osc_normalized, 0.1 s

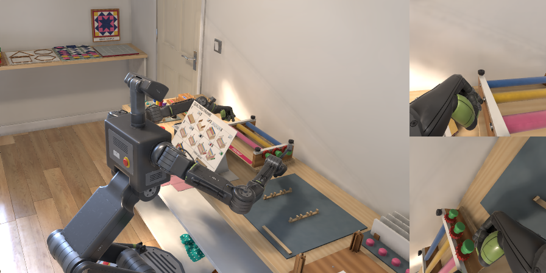R 607 -302 888, 48 86 -17, 57 -46 -68, 0, tips 21 44 81, 17 48 125, 6 43 74, -10 40 66, -22 39 59. L 750 130 895, 19 -65 -74, -96 1 -27, 0, tips 21 -44 80, 17 -47 124, 6 -43 74, -10 -40 66, -22 -38 60. Base. Camera -837 -1359 1857, 61 66 -44, 75 -66 6

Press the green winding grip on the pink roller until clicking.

[0.000, 0.000, 0.000, 0.000, 0.000, 0.000, 1.00, 0.000, 0.000, 0.000, 0.000, 0.000, 0.000, 0.000, 0.000, 0.000, 0.000, 0.000, 0.000, 0.000, 0.000, 0.000, -0.009, -0.002, -0.002, 0.000, 0.000, 0.000, 1.00, 0.000, 0.000, 0.000, 0.000, 0.000, 0.000, 0.000, 0.000, 0.000, 0.000, 0.000, 0.000, 0.000, 0.000, 0.000, 0.000, 0.000, 0.000]
